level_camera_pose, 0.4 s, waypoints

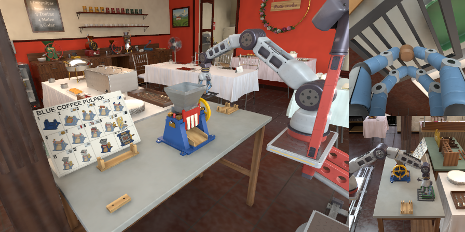R 209 417 1505, -3 99 14, -98 0 -21, 17, tips 18 -17 146, 18 17 146, -18 5 146, -18 -4 147. Base. Camera 550, -1 38 92, 100 3 0
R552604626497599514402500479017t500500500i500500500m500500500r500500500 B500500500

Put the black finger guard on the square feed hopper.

R544576603497599513402500478002t500522490i500469484m500468480r500532478
